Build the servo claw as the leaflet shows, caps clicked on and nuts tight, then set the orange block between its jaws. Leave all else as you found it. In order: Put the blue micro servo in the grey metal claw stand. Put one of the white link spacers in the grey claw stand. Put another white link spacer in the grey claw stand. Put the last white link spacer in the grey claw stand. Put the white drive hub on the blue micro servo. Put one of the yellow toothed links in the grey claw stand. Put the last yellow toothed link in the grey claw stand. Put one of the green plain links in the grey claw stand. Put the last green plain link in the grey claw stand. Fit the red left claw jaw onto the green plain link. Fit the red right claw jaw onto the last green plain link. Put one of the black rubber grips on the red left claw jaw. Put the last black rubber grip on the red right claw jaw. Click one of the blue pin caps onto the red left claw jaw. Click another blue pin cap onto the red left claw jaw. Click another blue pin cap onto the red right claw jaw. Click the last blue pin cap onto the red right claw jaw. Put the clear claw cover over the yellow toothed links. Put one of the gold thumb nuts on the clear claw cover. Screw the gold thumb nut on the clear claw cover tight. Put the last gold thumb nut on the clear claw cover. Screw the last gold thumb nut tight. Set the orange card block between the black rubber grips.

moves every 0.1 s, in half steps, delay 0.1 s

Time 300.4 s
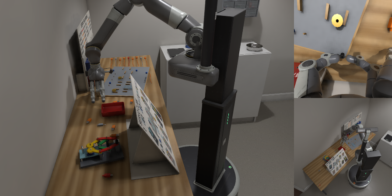C529 R416676591499600503512503401016t500479658i530624657m500519660r470622659e485537601

Rt500504500m500495500
Rt500503500m500495500
Rt500504500m500495500
Rt500500499m500498499
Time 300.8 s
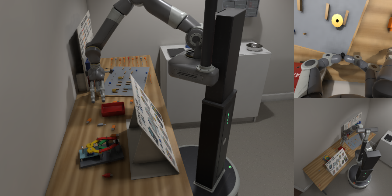C529 R416676591499600503512503401006t500484658i530624657m500513660r470621660e485537601

Rt500502498i500496504m500496497r500501499
Ri500494505r500499501
R500494500t500504498i500493506m500495498r500497502
R500486500i500492506m500494497r500497503
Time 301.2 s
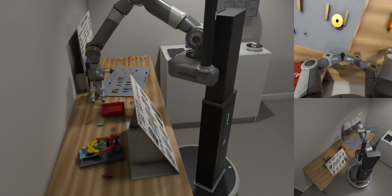C529 R416676591499600503512503401005t500484658i530622660m500512660r470620661e485537601

R500478500i500492506m500493497r500496503
R501472501t500505497i500492506m500492496r500493505
R500470500i500492505r500492505
R500474500t500506497i500492505m500491495r500492505
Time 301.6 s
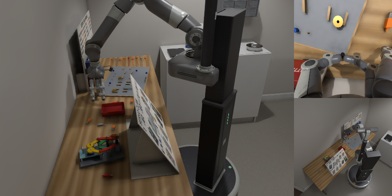C529 R416672591499600503512504401004t500484658i530612667m500512660r470615665e487534601

R500484500i500492505m500490495r500492505
Ri500492505r500492505
Ri500493504r500492505
Ri500496502r500493504
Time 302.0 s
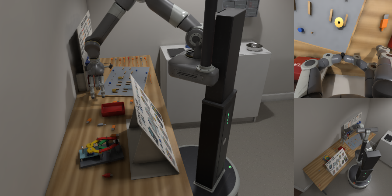C529 R416668591499600503512503401004t500484658i530603673m500512660r470605671e489532601

R500498497
R503488492500504500500t500507496i500498501r500497501
R506476480500510500500
R513476455500520500500i500498501r500498501
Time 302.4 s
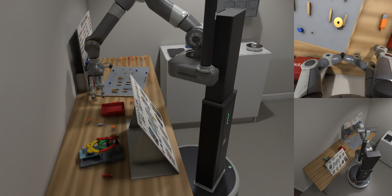C529 R417667589499600503510503401004t500484658i530598675m500512660r470598675e490530599

R521484432500530500500r500497501
R528490412499538499500
R529492402499542499500
R532494399501544499500
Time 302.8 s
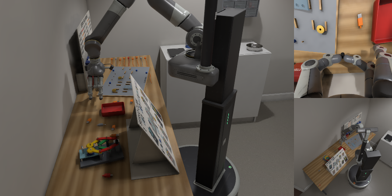C529 R422663573500600503485503401004t500484658i530597676m500512660r470595676e491526588

R532492399501546499500
R532494399500546500500
R530492399500544500500
R532494399499544499500
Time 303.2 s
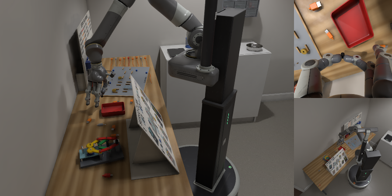C529 R428662553501600503456503410004t500484658i530597676m500512660r470594676e492523577

R532494399499544499500
R531492401500544500500
R530492399499544501500
R532492399499546501500
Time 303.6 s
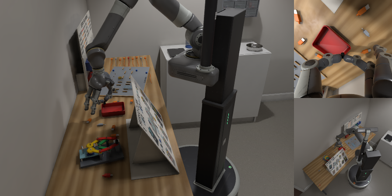C529 R436660528502600502425503434004t500484658i530597676m500512660r470594676e496521560

R532494399499546499500
R532494399499544499500
R531494401500544500500
R532492399500544500500
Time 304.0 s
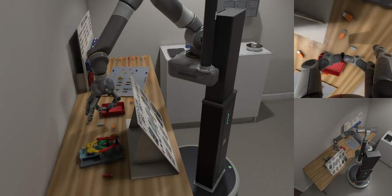C529 R442659509503600501408503460004t500484658i530597676m500512660r470594676e498522549

R531492401499544501500
R531494401499544501500
R531494401500544500500
R531494404500542500500
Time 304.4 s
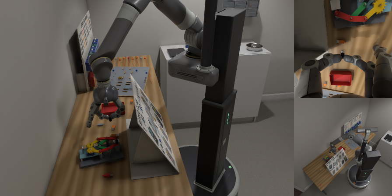C529 R450657484503600500400503498004t500484658i530597676m500512660r470594676e504525532

R529494411499540501500
R523494427499532501500
R518496446499524501500
R510504466499516501500
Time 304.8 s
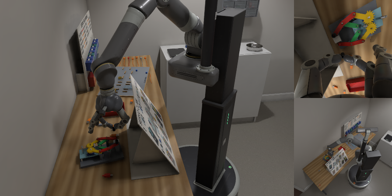C529 R456656465503600499403503526004t500484658i530597676m500512660r470594676e509528523

R506510483499508499500
R502508493
R499506499
R500504500
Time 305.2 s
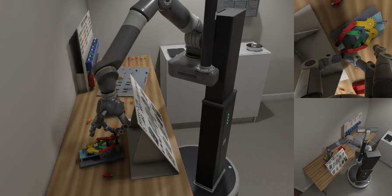C529 R457658462503600499405503532004t500484658i530597676m500512660r470594676e509530521

hold
R501502501500502500500
hold
hold
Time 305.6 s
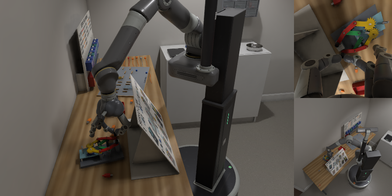C529 R457659462503600499405504532004t500484658i530597676m500512660r470594676e509530521

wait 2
R500502500501500501500
R499506501
R499510501
R499510501
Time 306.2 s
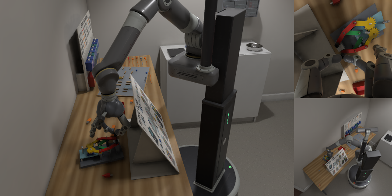C529 R457659462503600499405503532004t500484658i530597676m500512660r470594676e509531520

R501510501
R503512500
R500510500
R500508500
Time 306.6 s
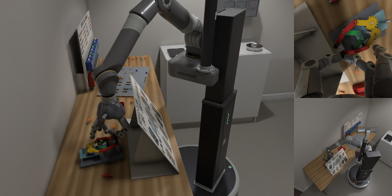C529 R457662462503600499405503532004t500484658i530597676m500512660r470594676e508532520

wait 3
Rt500503498m500495497
Rt500500501m500499500
Rt500498500m500501500
Rt500497500m500503500
